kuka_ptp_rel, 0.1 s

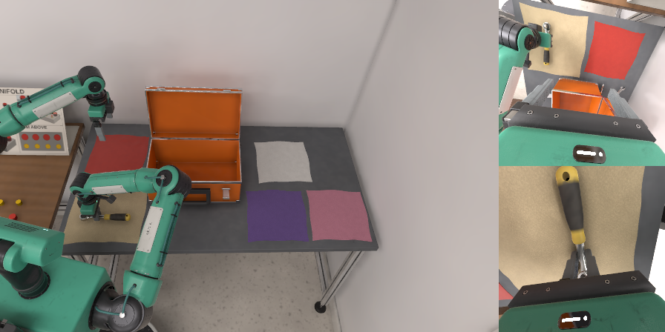R joints 114 3 -110 105 -71 68 -11, 443 93 20, 0 0 -100, -97 -26 0, 15. L joints 127 14 -103 61 124 -105 152, 642 80 339, -1 0 -100, 97 25 -1, 110. Torso joints 511. Base. Camera -210 -582 1329, 63 8 -77, 22 -97 8

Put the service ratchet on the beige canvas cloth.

R: PTP_REL {A1 0.12, A2 -0.11, A3 -0.12, A4 0.22, A5 -0.45, A6 -0.27, A7 0.41}
R: GRIP(50.3)
